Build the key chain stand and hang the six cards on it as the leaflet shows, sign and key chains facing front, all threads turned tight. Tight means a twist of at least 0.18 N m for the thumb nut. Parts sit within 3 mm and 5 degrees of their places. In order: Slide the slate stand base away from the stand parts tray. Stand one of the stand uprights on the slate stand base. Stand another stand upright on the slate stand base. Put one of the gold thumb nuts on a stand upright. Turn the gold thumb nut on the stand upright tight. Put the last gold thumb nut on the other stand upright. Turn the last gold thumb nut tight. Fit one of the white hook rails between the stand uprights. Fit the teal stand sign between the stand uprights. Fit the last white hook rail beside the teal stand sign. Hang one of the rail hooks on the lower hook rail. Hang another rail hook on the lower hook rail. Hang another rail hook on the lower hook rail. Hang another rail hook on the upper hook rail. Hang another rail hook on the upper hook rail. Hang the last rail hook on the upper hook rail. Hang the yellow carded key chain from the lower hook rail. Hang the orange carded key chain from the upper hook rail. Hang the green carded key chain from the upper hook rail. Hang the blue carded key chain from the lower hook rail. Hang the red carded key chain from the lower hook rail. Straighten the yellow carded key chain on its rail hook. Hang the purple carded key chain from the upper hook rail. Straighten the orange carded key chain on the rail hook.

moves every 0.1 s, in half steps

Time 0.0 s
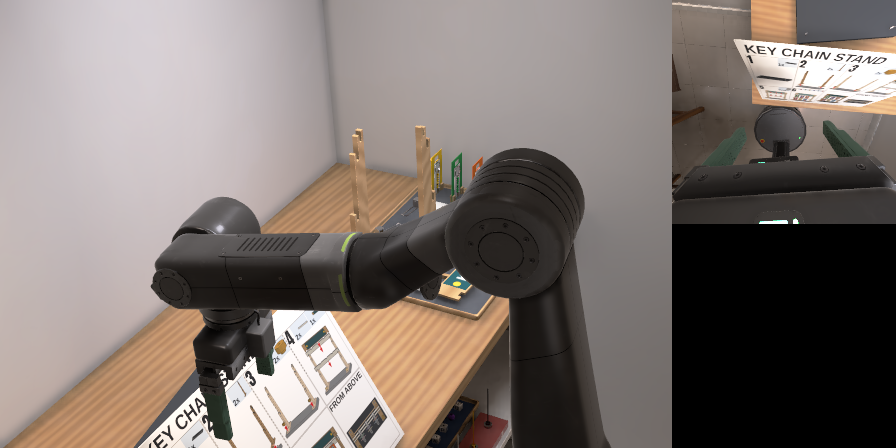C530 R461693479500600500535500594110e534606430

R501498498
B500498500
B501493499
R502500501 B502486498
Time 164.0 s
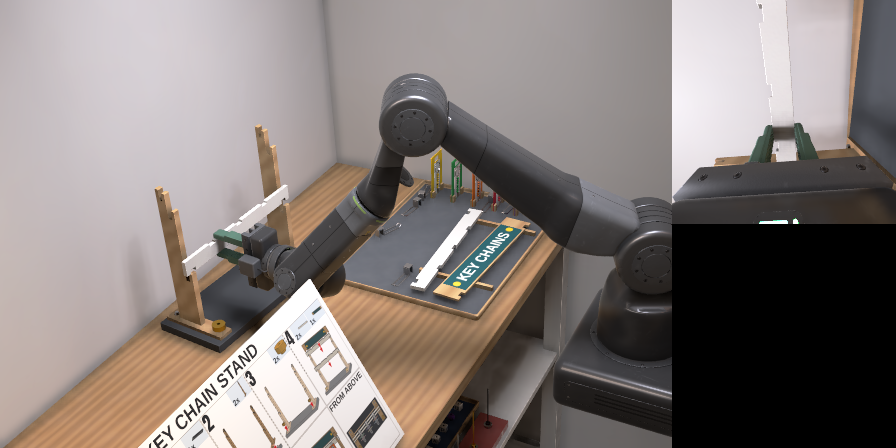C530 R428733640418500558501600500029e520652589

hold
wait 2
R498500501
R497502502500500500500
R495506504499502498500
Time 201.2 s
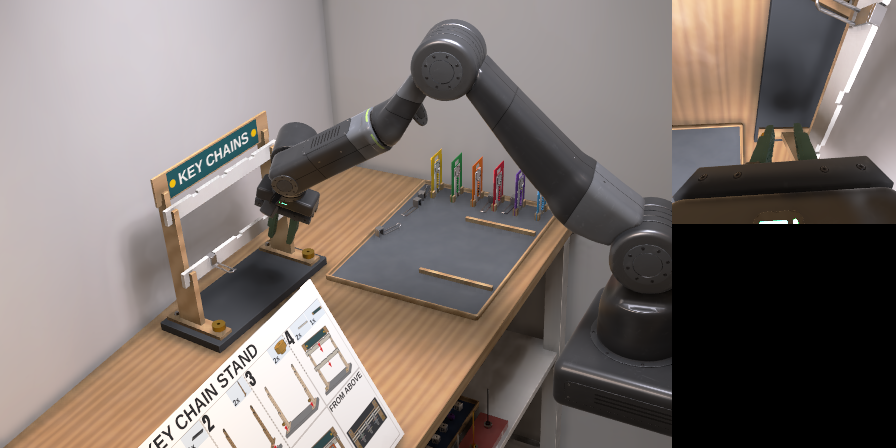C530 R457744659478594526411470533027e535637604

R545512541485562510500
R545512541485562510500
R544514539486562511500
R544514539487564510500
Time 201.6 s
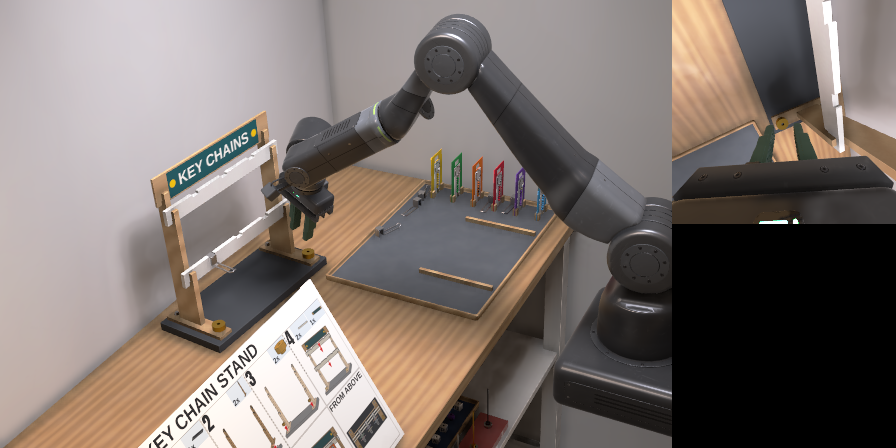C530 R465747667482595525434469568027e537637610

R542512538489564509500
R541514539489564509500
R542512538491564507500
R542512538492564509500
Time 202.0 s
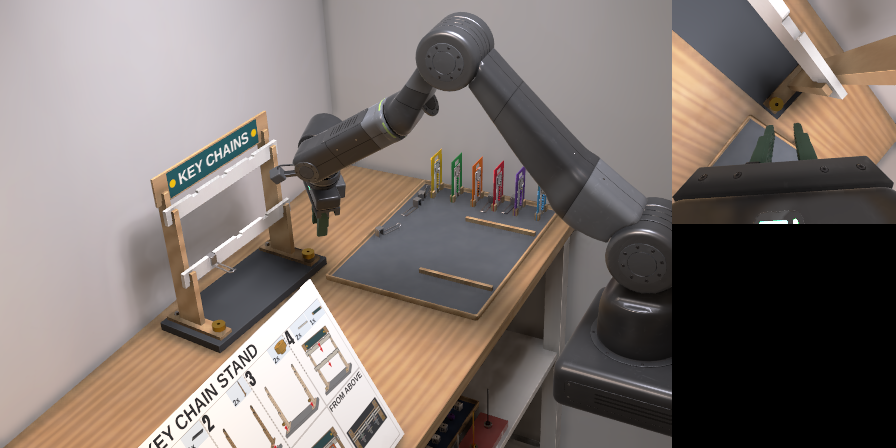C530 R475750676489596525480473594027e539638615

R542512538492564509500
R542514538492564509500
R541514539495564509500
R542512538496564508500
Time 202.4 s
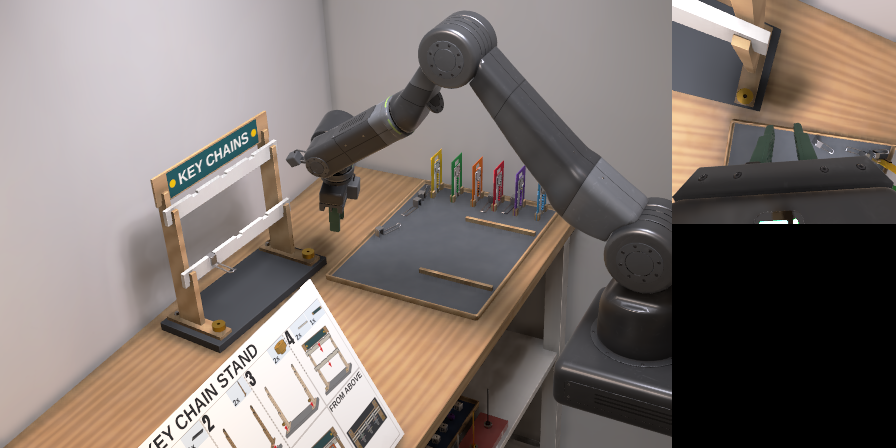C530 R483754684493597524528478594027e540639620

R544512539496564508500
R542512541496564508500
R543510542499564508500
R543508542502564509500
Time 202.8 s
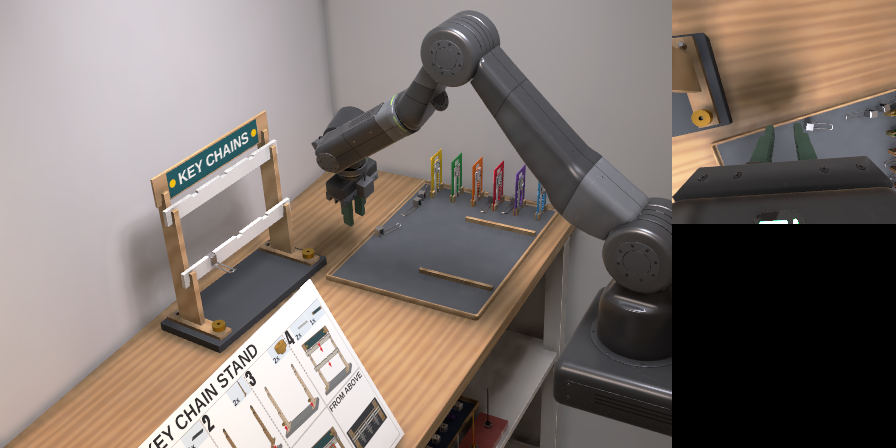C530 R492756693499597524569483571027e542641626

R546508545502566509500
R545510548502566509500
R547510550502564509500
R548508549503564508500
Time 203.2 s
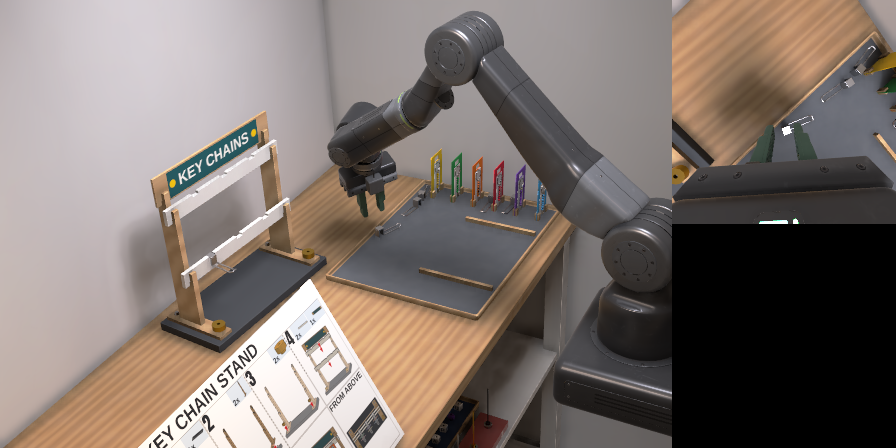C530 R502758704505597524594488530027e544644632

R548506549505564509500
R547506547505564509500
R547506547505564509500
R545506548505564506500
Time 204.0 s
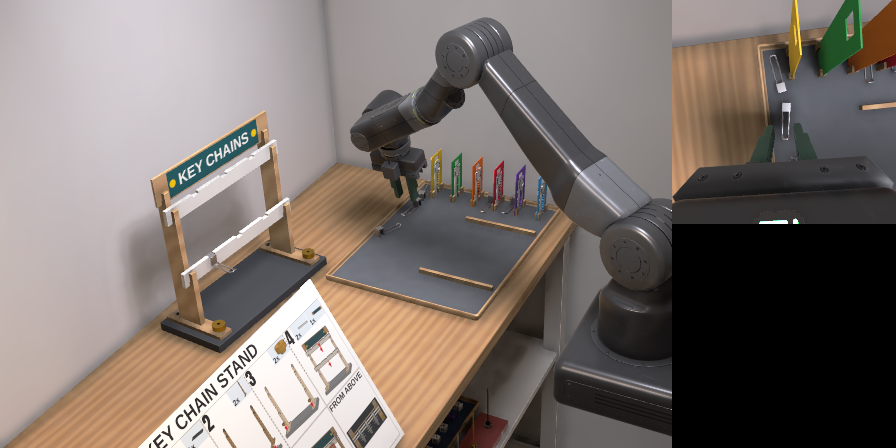C530 R520763723515597521585499447027e549651646

R518512516502522503500
hold
hold
hold
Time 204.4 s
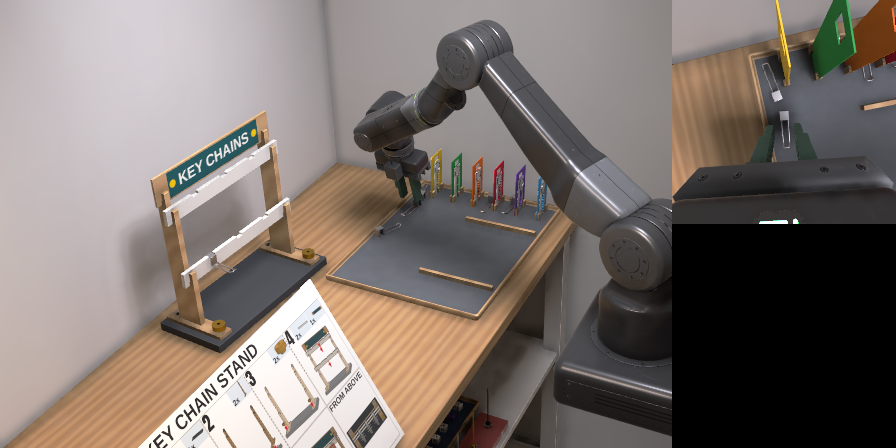C530 R522764726515597520579500439027e550653648

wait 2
R499498496
hold
R499498496
hold
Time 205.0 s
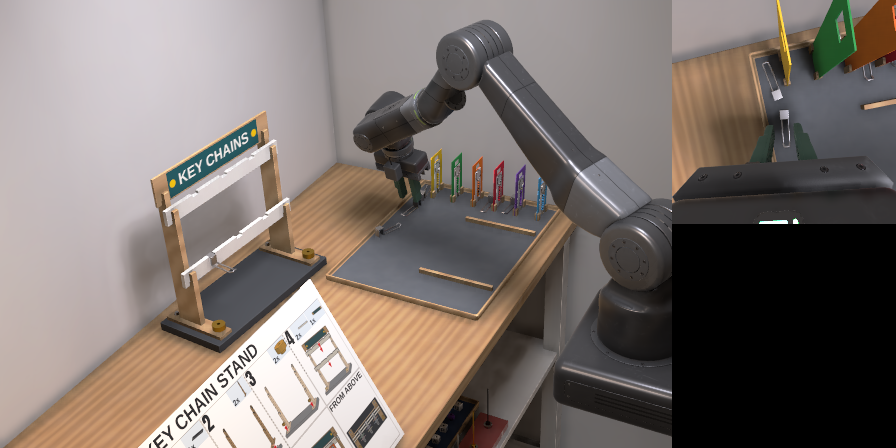C530 R522764725515597520579500439027e550653648

hold
hold
R503514500
R505530503502502499500
R508534504
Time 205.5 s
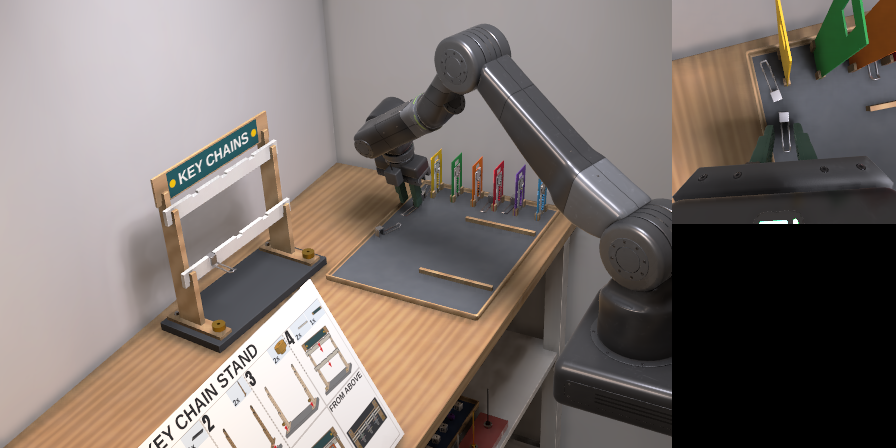C530 R522769726516596521579500438027e549655649

R507526502500502500500
R504514502
hold
R500498497
R500498497500500500473
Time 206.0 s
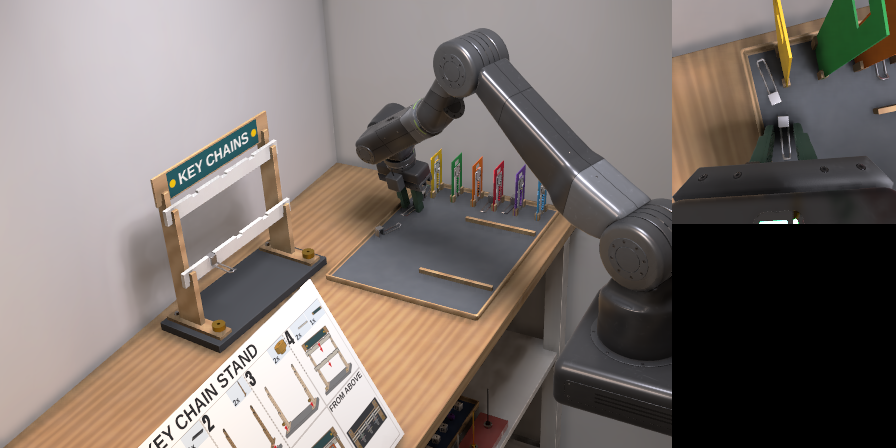C530 R523772726516597520578500438027e548658651

hold
hold
hold
hold
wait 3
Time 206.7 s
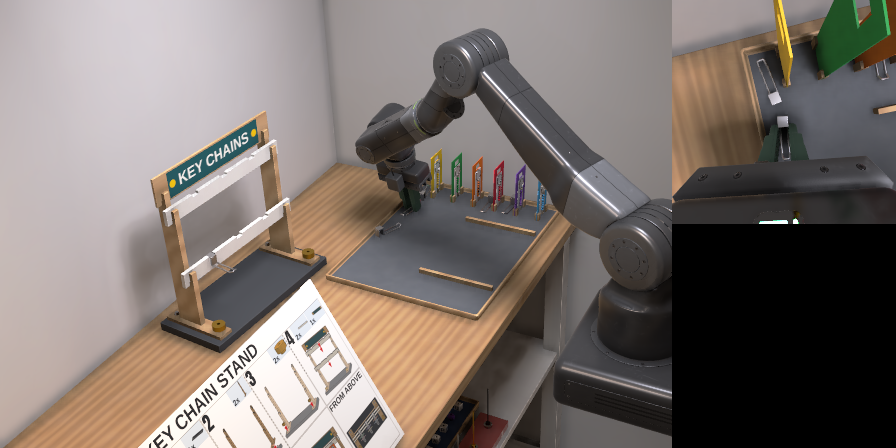C530 R523772726516597520578500438013e548658651

R500486497
R499472496
R488458484500492500500
R471450467497482500500
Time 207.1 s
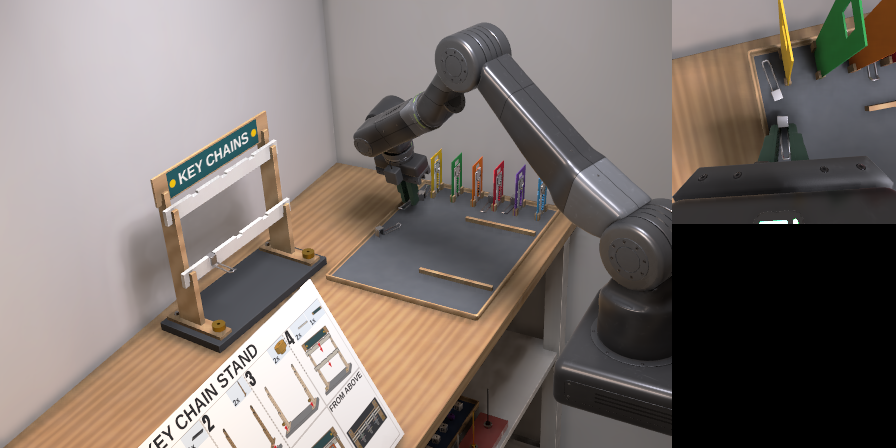C530 R521766725515597521581500441013e549655649

R444452442496468501500
R427458423496456501500
R416464413496450501500
R415464411494450502500
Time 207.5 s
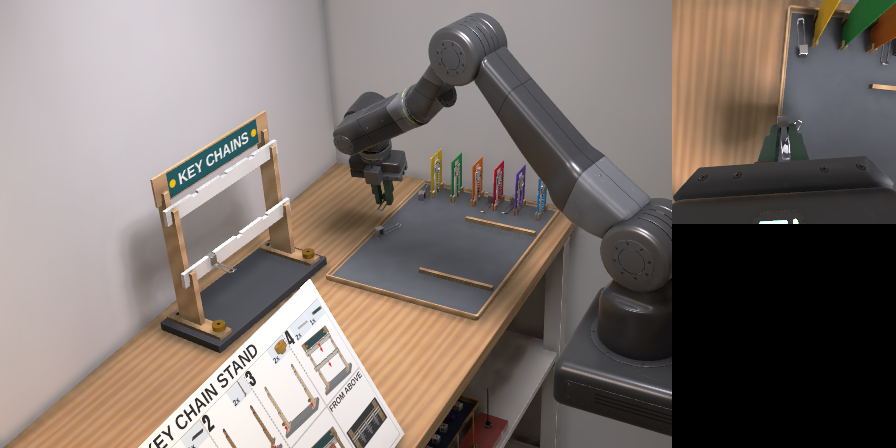C530 R505757709508597521595499470013e546646638

R415464411494450502500
R415464411495450504500
R416464413497448502500
R415464414498448504500
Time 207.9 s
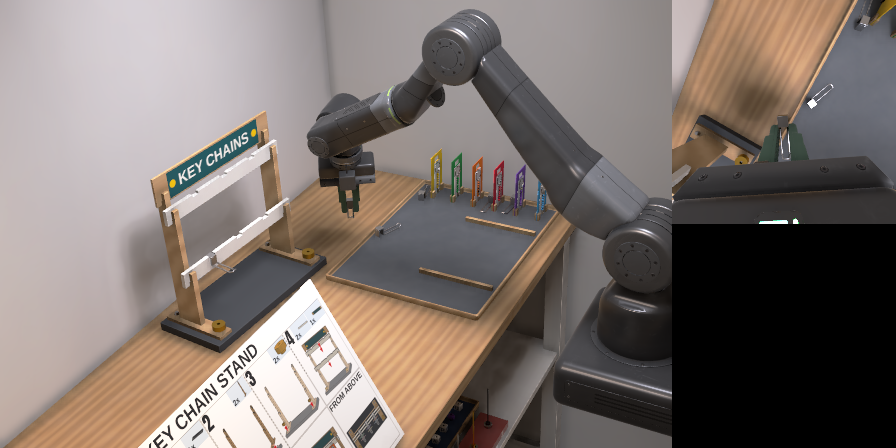C530 R487750690499598520600500507013e542641626

R415464414500450503500
R416464413501450504500
R416464413502450503500
R416462413505450503500
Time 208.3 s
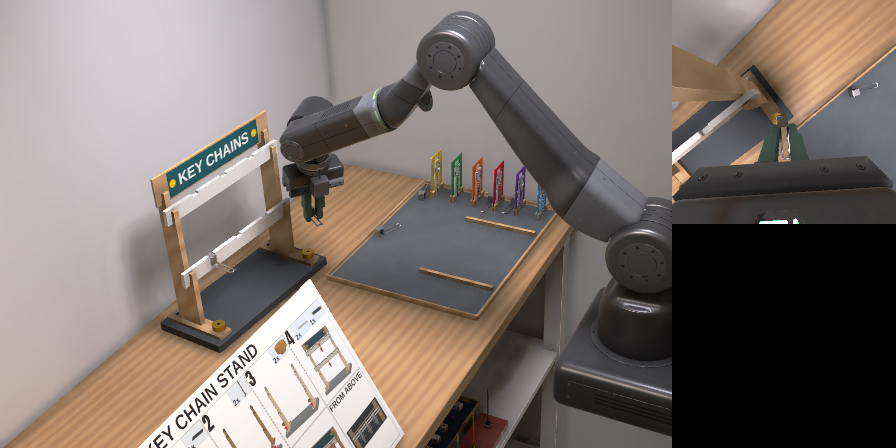C530 R469742672490598519590501543013e539638615

R414462413505450503500
R416464413507450505500
R417466417507450505500
R421468422505454503500
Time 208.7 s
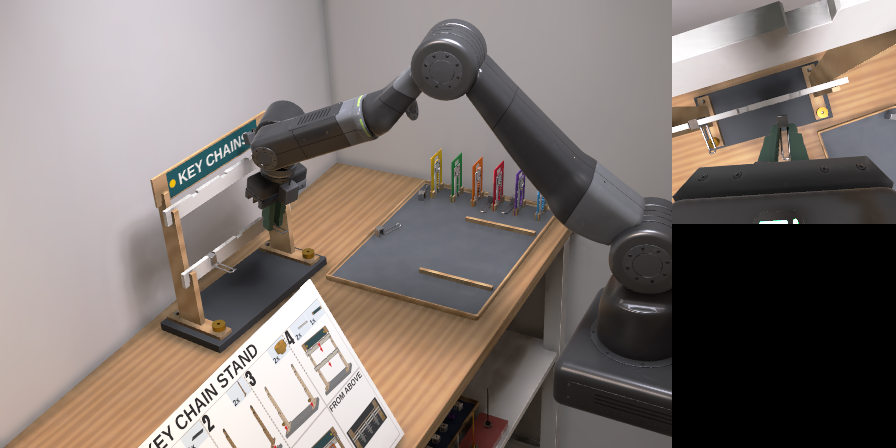C530 R450735654480596518568501573013e535637605

R431482448504464502500
R443496473504476502500
R463504496
R479506506
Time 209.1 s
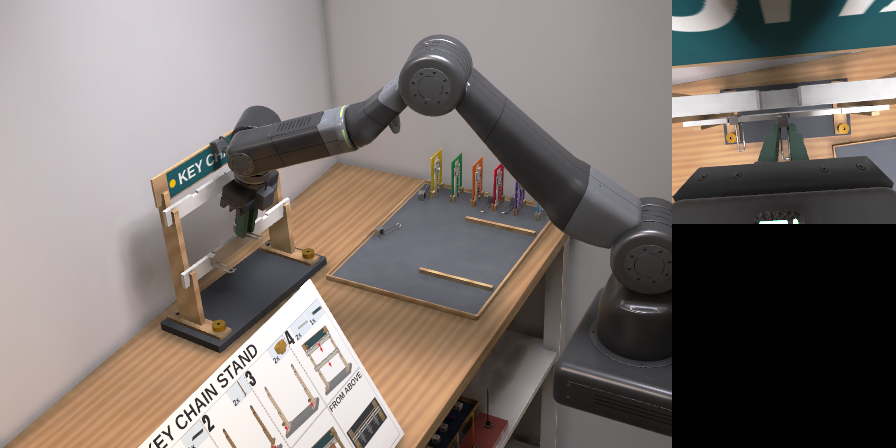C530 R440734649477596517557499582013e530642601

R493504508
hold
hold
hold
hold
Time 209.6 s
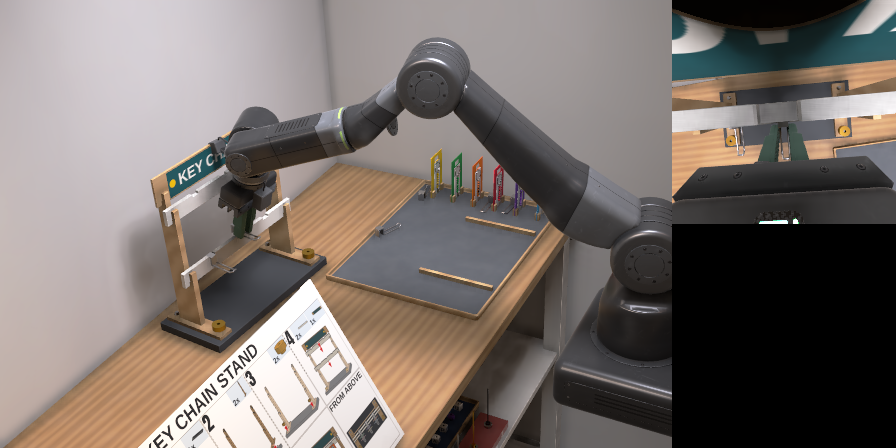C530 R439735650477596517557499582013e529643602

R504498502
hold
R504498502
hold
hold
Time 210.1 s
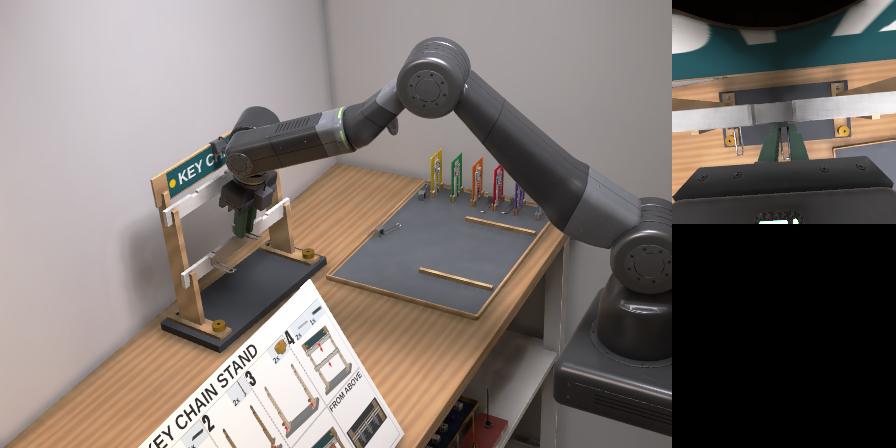C530 R439735650477596517557499582013e529643602

hold
R503502500498498501500
R504508499
R504510499
R502512499
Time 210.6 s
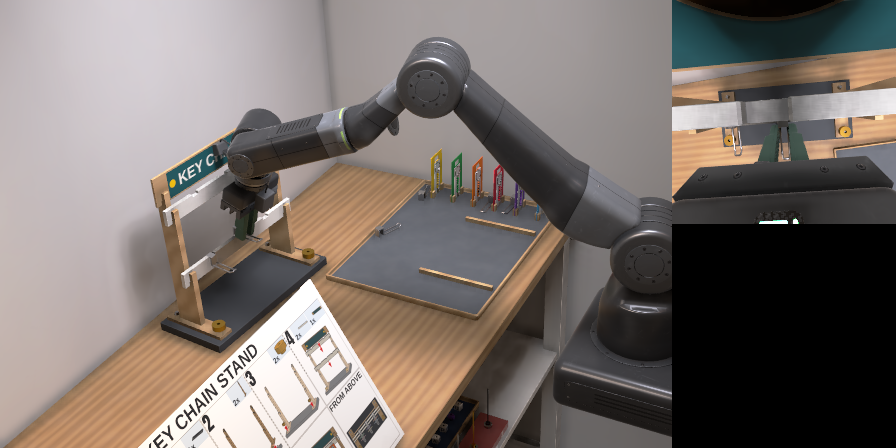C530 R439736650476596516557500582013e529643603

R502512499
R503514500
R501514502
R501514502
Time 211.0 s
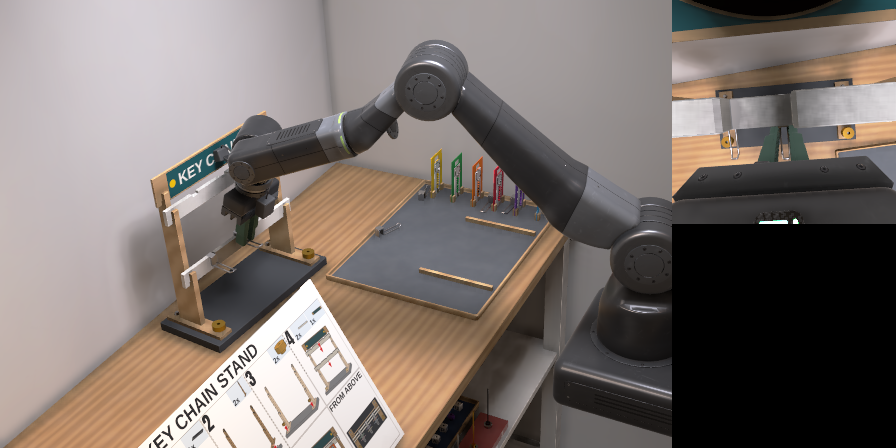C530 R439740650476596516557500582013e528644603

R502510499
R503506500
hold
R503500500
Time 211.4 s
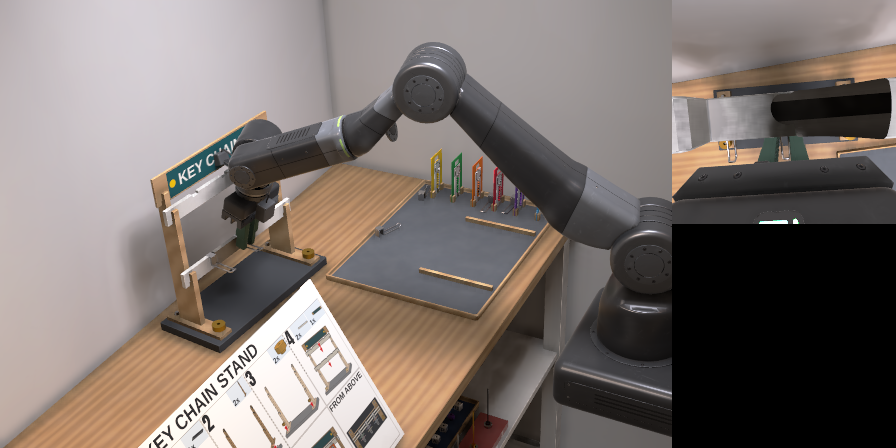C530 R439742650476596516557500582013e528645603

hold
hold
R503500500500500500511
hold
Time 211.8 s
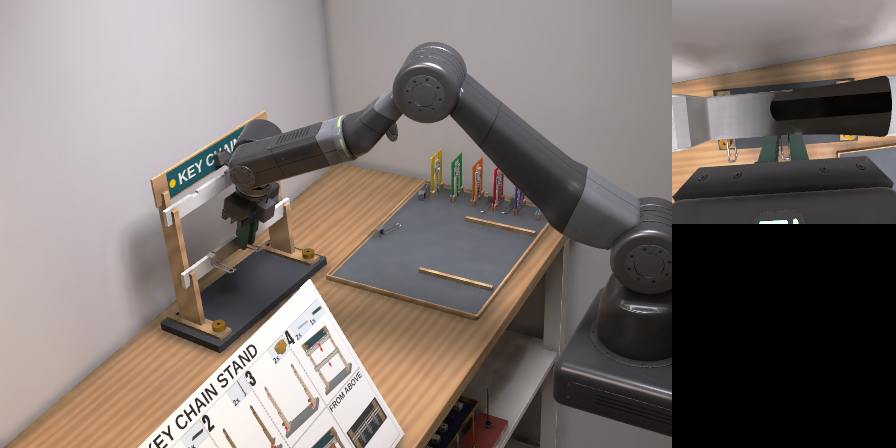C530 R439742650476596516557500582013e528645603

hold
hold
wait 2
R510482500500498500500
R524472504500492500494
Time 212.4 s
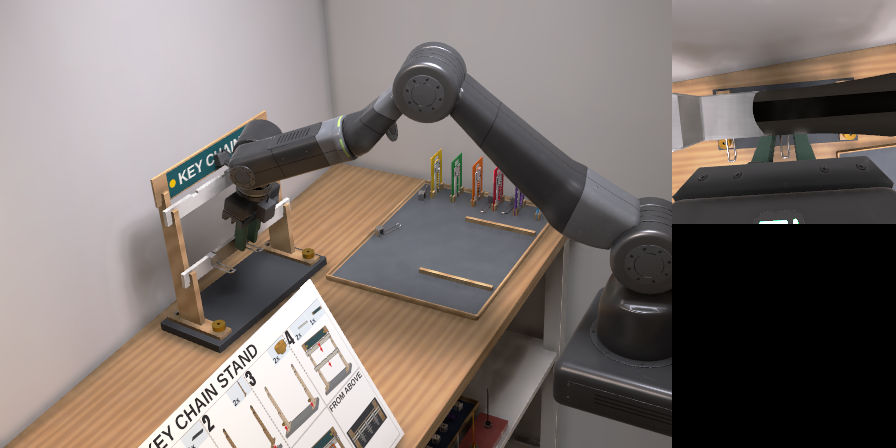C530 R439742650476596516557500583024e528644603

R552484530500478497500
R579510558499462496500
R594530574498454494500
R597534579499450493500
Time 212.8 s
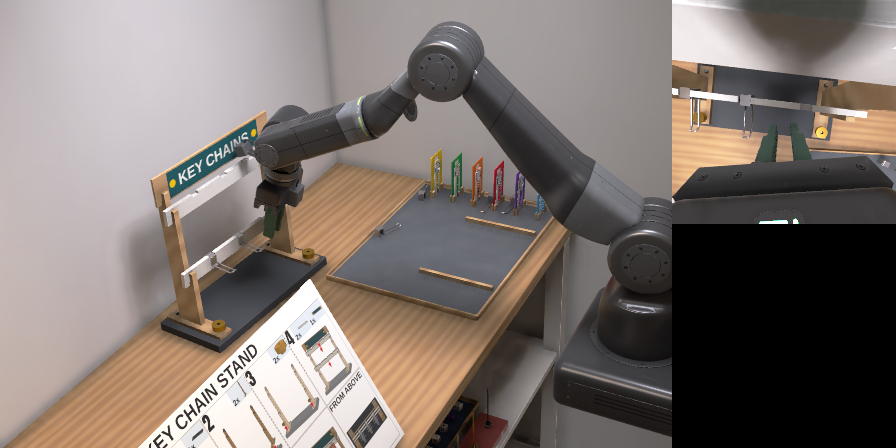C530 R454742660475596510535499594018e536639610

R599536577499448493500
R599534577499448496500
R600534579500448497500
R600536579499448498500
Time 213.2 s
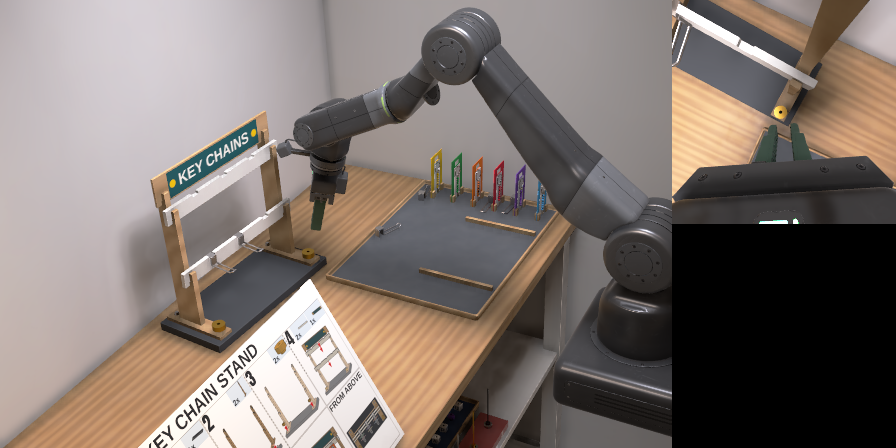C530 R475749677477597500498499600018e543639623

R599536577499448498500
R596536577500448500500
R596534577500448503500
R595536576500450503500
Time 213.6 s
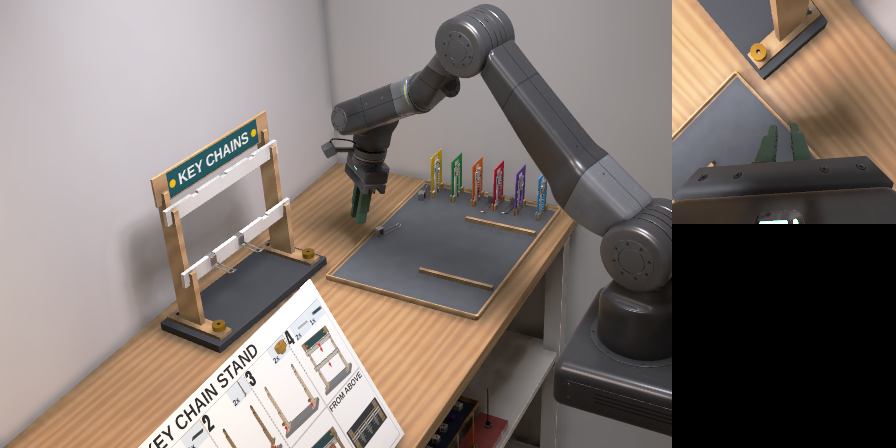C530 R495758694478597490461500592018e550643638

R579536562500458503500
R559536546498468501500
R531522524500482500500
hold
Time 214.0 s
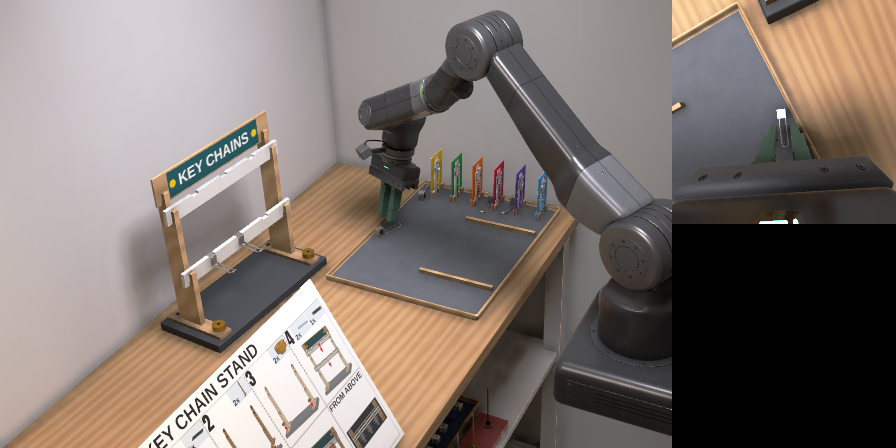C530 R508765705479596484440500580018e554649649

hold
hold
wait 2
R499498496
hold
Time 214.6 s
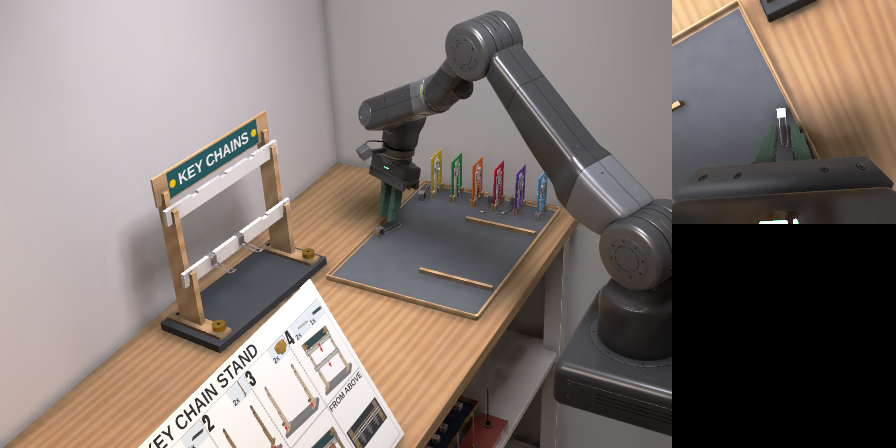C530 R508765704479597484440500580018e554649648

hold
hold
R497514492500498500500
R494530489
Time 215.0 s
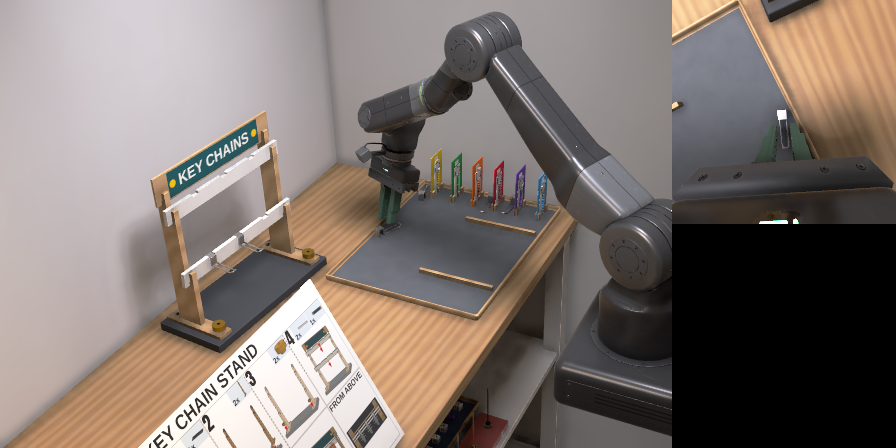C530 R507767703480597484439500579018e553650648

R491534489
R494526492
R498514494
hold
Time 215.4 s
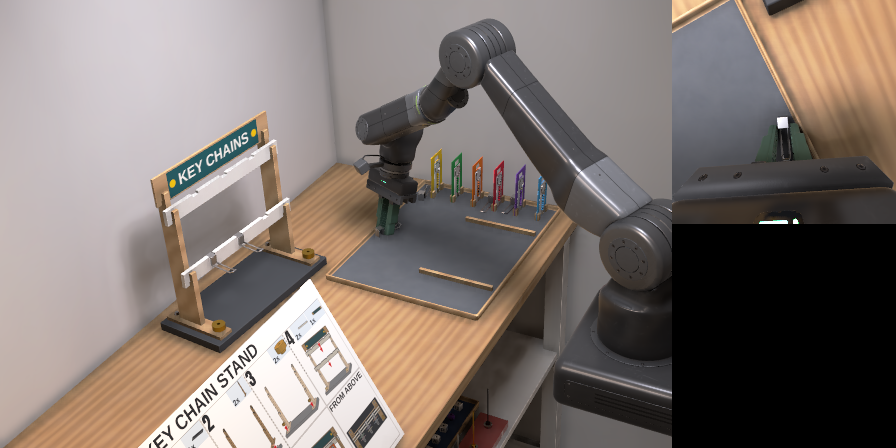C530 R506772702480597484439500579018e551653649

R502498499500498500482
hold
R500498497500500500500
R500498497
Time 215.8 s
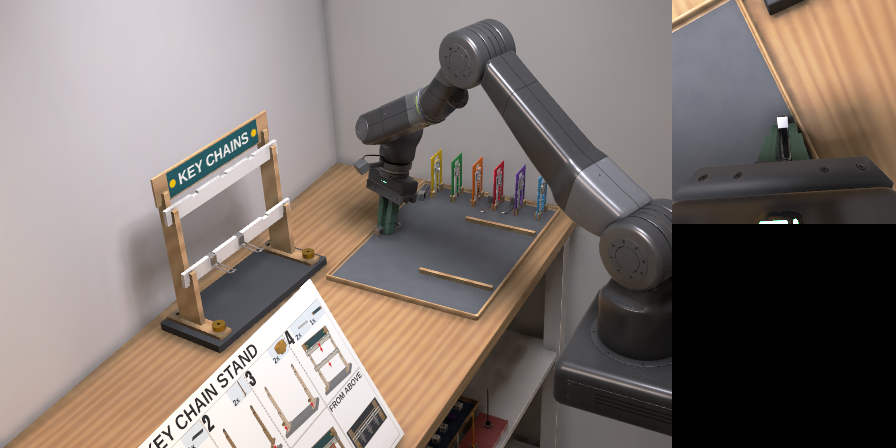C530 R506772702480597484439500579013e551653649

hold
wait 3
R502486499
R499472496500502500500
R487456487502510499500
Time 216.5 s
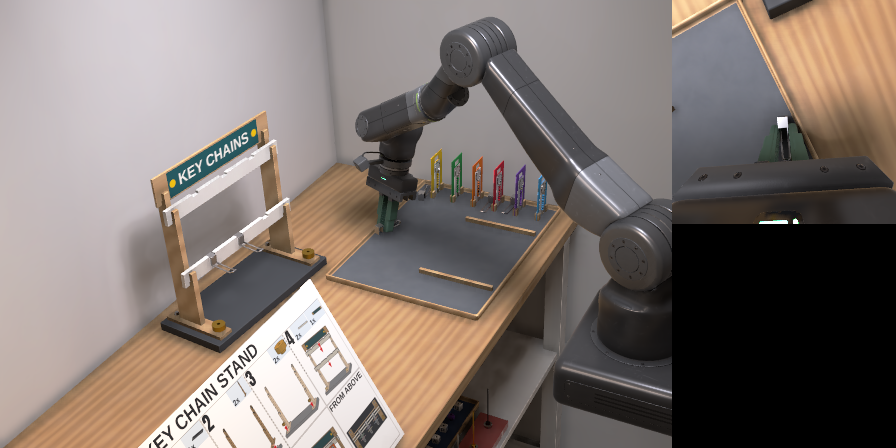C530 R506770702480597484439500579013e552652649

R471446477502520499500
R447440458503536498500
R427442440502550496500
R416444431500558497500
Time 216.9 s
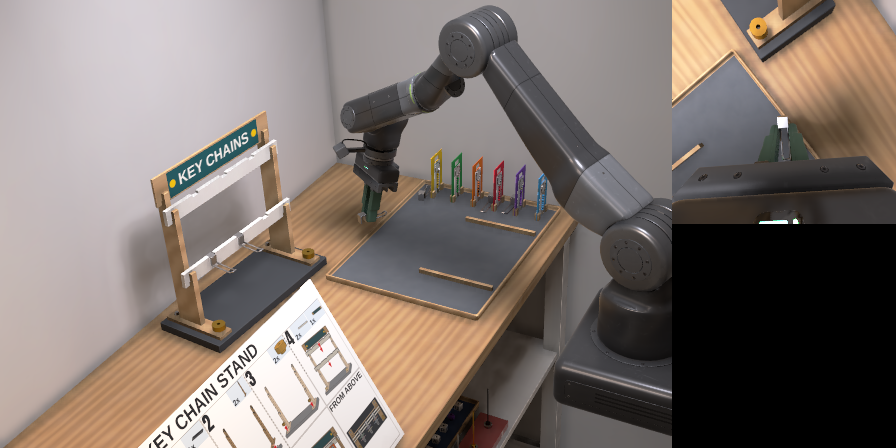C530 R496758694479597491461500592013e549643638

R416446431502560499500
R415444434503560500500
R416444431502560503500
R416444431501562504500
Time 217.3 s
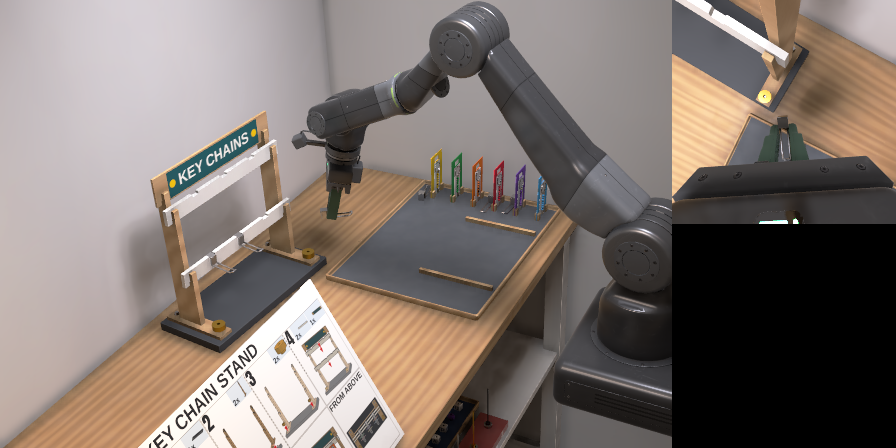C530 R477746681477597502504499600013e545637624

R417444433501562507500
R417446436499558508500
R420452443499554508500
R432468462501542507500
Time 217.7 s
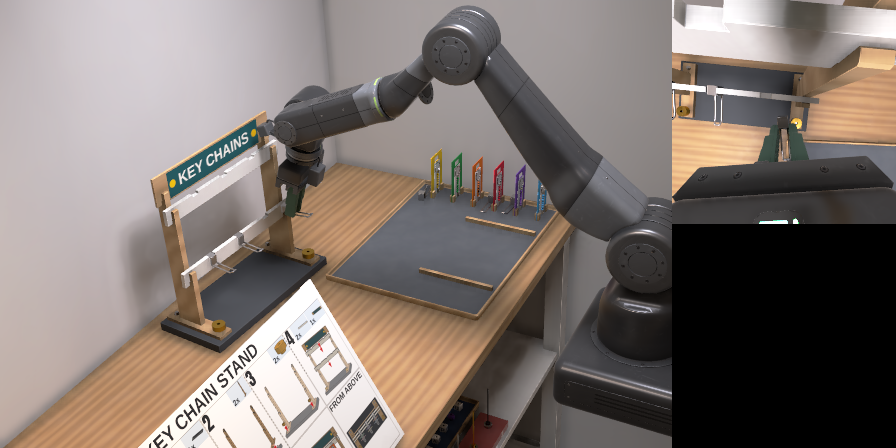C530 R460735667476596513545500589013e540635612

R445488482501528504500
R463502498500514503500
R478508507
hold
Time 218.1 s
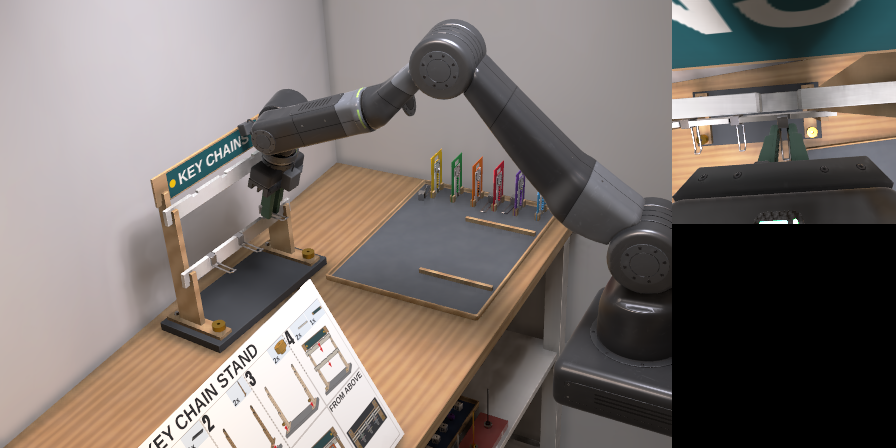C530 R450735666476596516556500583013e535639610

R500500503
R503498500
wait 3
R503498500
R506498501
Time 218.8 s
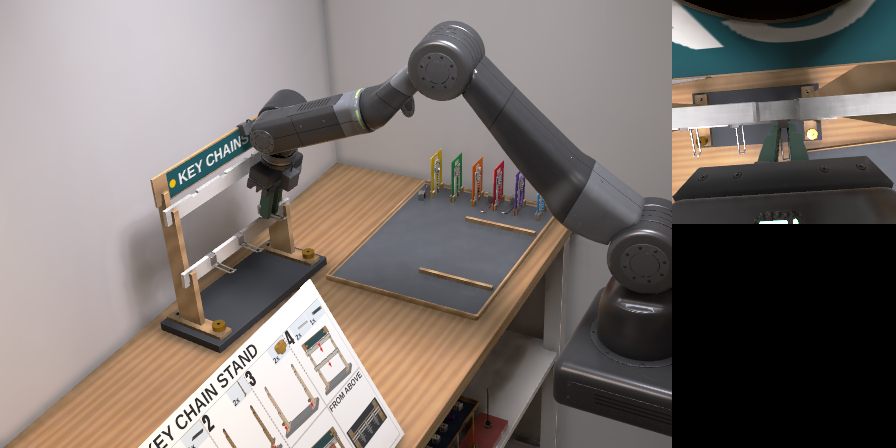C530 R450735666476596516556500583013e535640610

hold
hold
hold
R501502502501502502500
R501506502
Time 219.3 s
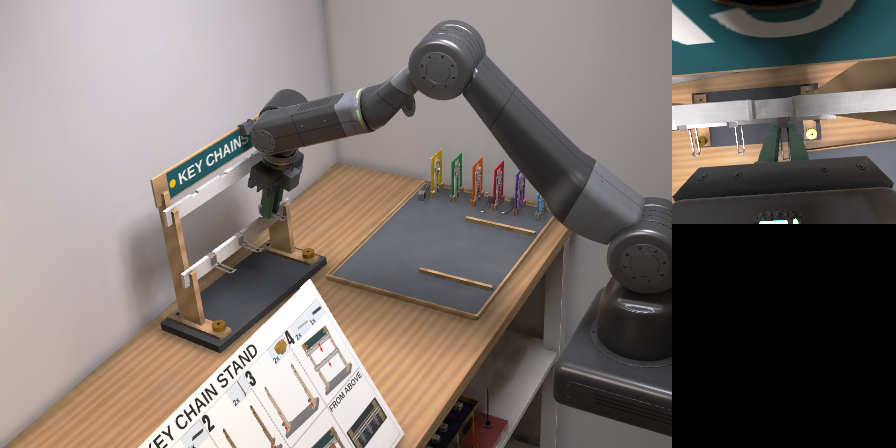C530 R450735666476596516556500583013e535639611

R501510502
R501512502
R501514502
R503514500
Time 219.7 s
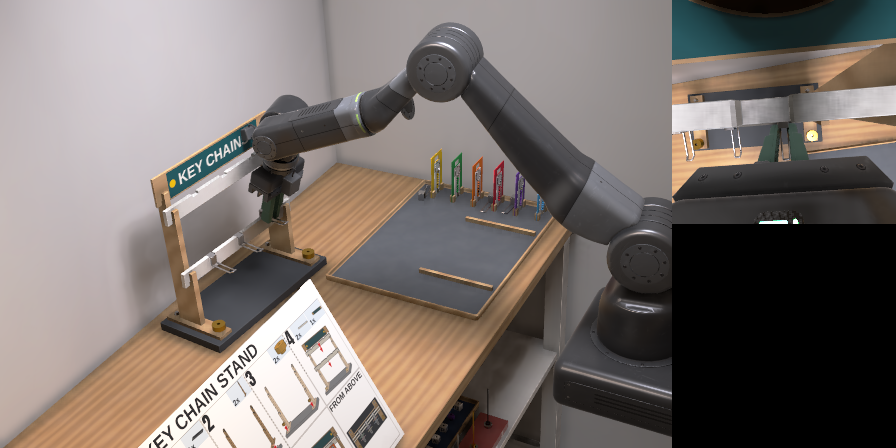C530 R450738667475595517557500582013e534641611

R502514499
R502514499
R502512499
R503508500
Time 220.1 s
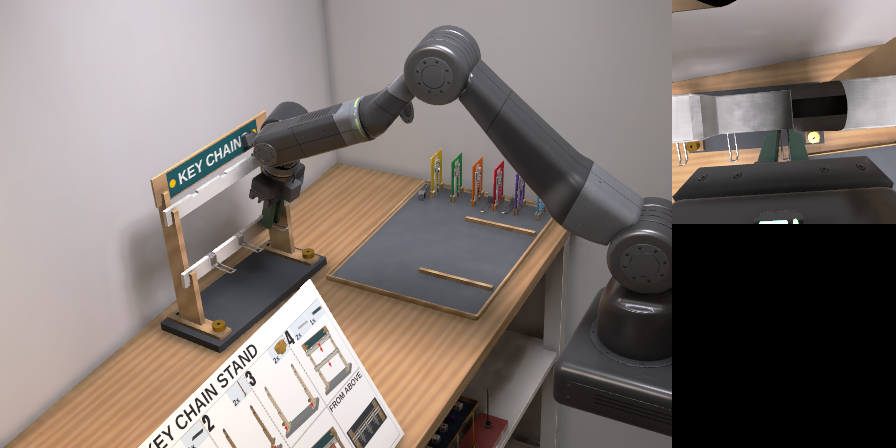C530 R450741667475595517557500582013e533642611

hold
hold
hold
R502500499500502500511
